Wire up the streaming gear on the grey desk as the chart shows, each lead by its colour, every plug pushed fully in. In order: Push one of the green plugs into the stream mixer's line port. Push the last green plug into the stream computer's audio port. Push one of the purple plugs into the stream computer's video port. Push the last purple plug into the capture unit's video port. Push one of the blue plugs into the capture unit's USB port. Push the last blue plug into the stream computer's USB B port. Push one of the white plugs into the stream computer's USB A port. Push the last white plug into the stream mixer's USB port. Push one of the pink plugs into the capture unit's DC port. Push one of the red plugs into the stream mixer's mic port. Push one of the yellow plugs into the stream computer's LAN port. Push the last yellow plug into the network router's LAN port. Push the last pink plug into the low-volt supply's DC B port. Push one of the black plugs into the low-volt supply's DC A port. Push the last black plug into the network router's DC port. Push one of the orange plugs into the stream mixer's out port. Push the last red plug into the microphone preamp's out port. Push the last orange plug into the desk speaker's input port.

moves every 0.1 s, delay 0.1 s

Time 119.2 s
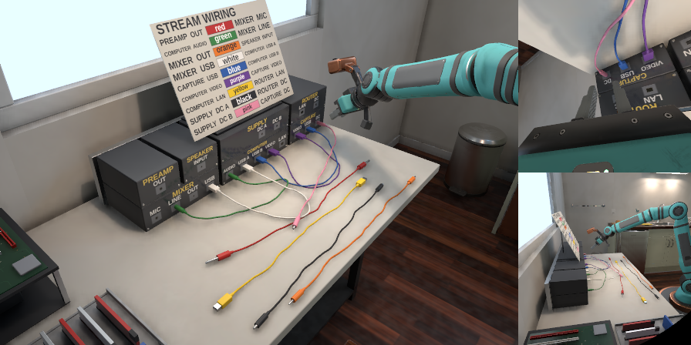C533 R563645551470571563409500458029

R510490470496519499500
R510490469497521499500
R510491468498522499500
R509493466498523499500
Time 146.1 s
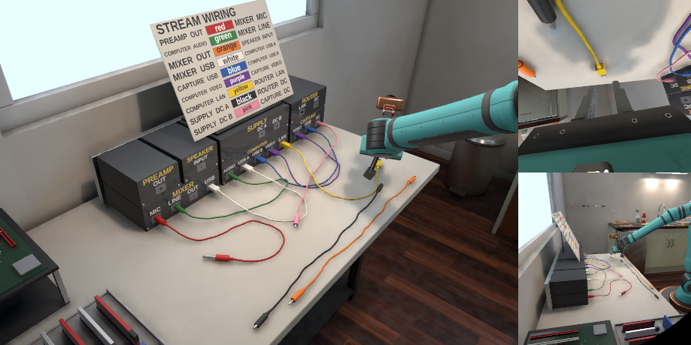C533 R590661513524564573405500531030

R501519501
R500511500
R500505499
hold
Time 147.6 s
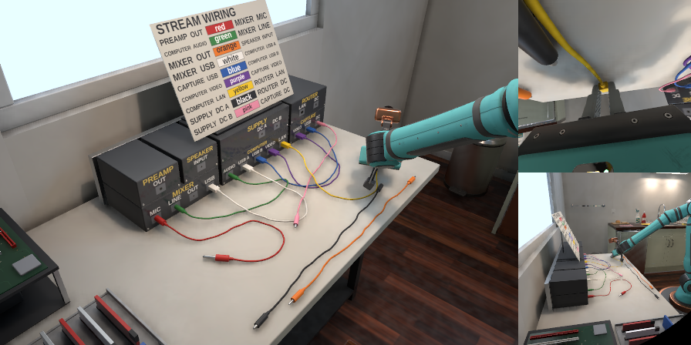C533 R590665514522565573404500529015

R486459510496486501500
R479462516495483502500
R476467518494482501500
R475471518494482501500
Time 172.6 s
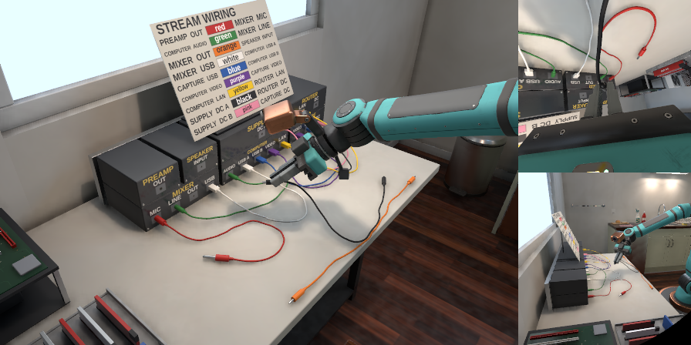C533 R507637455423564503497501400010

R510497577501525500500
R510499576502525500500
R510500577502525500500
R509501576502525500500
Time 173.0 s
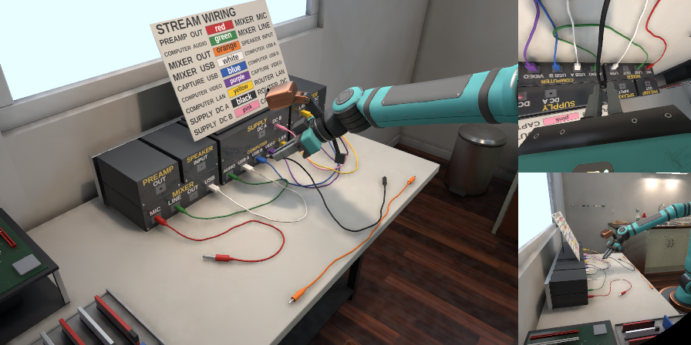C533 R510636481427564524469501405010

R507503572501524500500
R503506566502524500500
R496512551502521500500
R490518536502517500500
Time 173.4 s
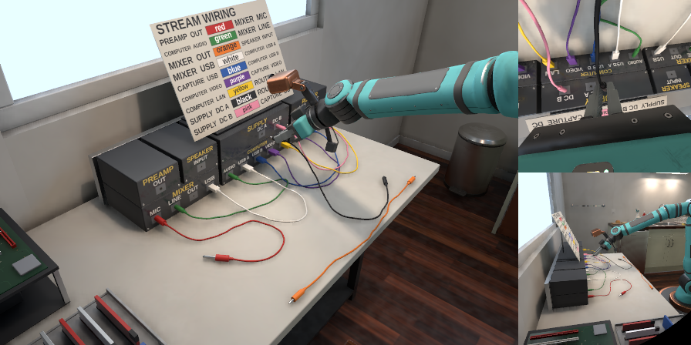C533 R512638505436564544444501417010

R487515522501512500500
R488510513501507500500
R492504507
R495501504
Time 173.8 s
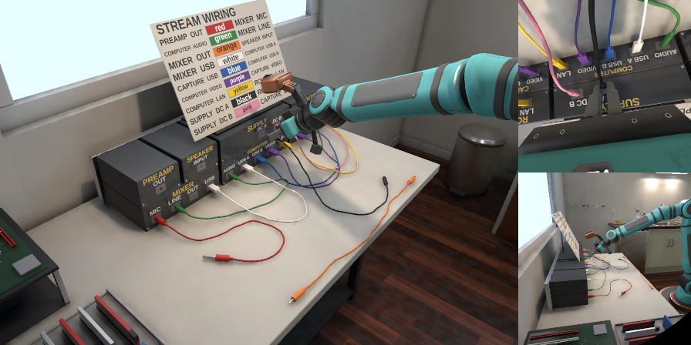C533 R508643513443563552434502425010

hold
hold
R499499499
hold
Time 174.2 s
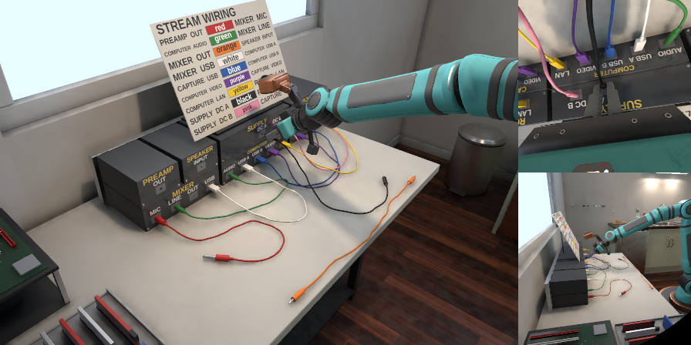C533 R507643514443563553433502425010

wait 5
R500498498
hold
hold
hold
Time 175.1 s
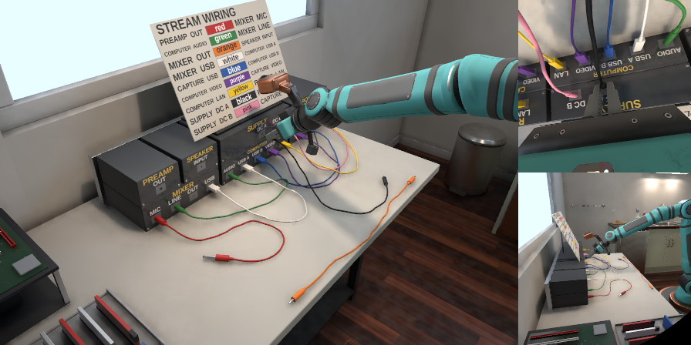C533 R507643513443563553433502425010

R500499500500501501500
R499499501501501502500
R498499501
R498498501
R497498502
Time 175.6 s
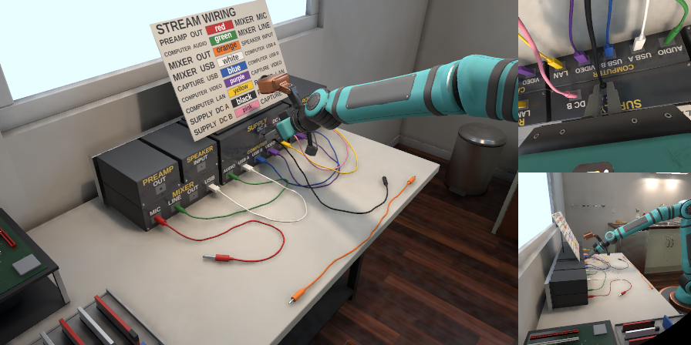C533 R506643514443562554433502426010

R496498504
R495499505
R494498505
R493498506
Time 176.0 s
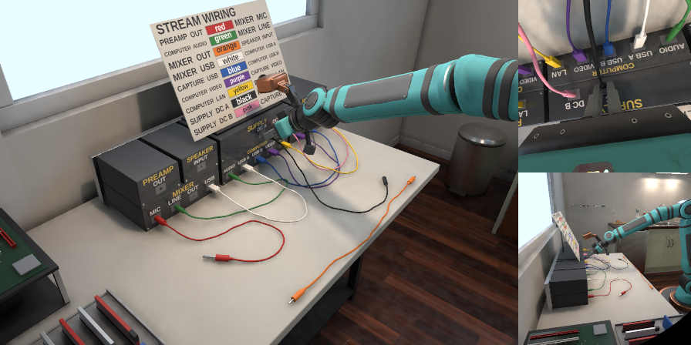C533 R505643515443562553433502426011

R492499507
hold
hold
R498498501
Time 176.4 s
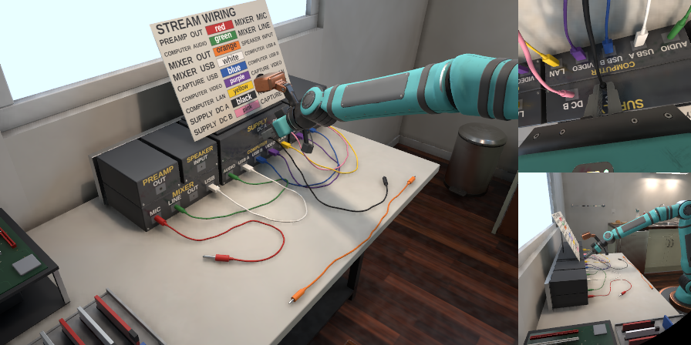C533 R504643516443563553433502426011

R500498499
R501498499
hold
hold
hold
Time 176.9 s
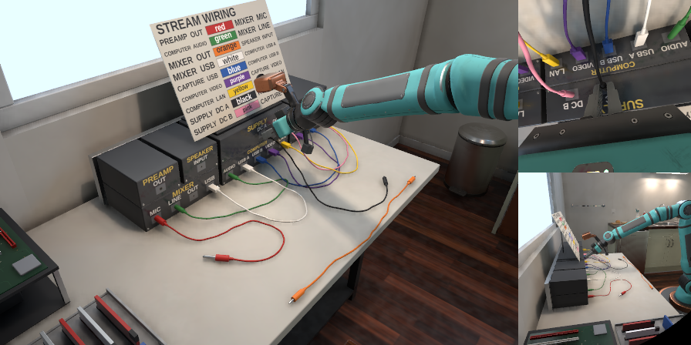C533 R504643516443562554433502426011

R500498499500500500512
hold
hold
hold
